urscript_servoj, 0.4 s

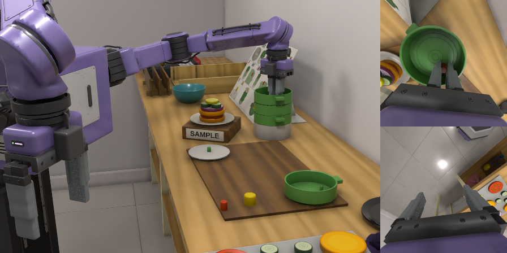R joints 150 0 -46 83 49 -91 -20, 468 -501 249, 0 0 -100, 0 100 0, 94. L joints 106 75 82 75 -45 -123 -67, 498 553 141, 0 0 -100, 95 -32 0, 16. Torso joints 675. Base. Camera 867 -954 543, -39 87 -31, 92 40 -3
servoj([2.6129, -0.0051, -0.8012, 1.4470, 0.8558, -1.5856, -0.3535]) # right
rq_move(0) # right
servoj([1.8557, 1.3145, 1.4389, 1.3009, -0.7931, -2.1467, -1.1674]) # left
rq_move(213) # left
set_torso([0.675])
set_base([0.000, 0.000, 0.0000])

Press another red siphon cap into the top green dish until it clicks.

servoj([1.8566, 1.3161, 1.4376, 1.3030, -0.7929, -2.1462, -1.1668]) # left
rq_move(185) # left
set_base([0.000, 0.000, 0.0006])
